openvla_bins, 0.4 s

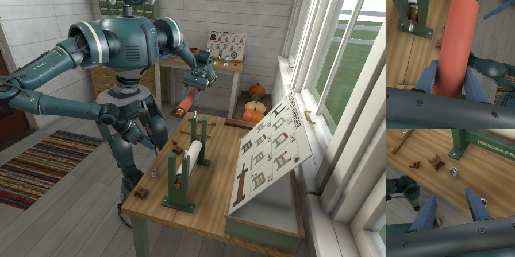R -181 58 911, 54 52 67, 46 48 -74, 51. L -24 -120 1011, -34 93 10, -93 -35 10, 44. Base. Camera 1360, 4 -86 -51

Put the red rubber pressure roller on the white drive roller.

128 128 128 128 128 128 117 123 117 54 128 128 128 78 128 128 128
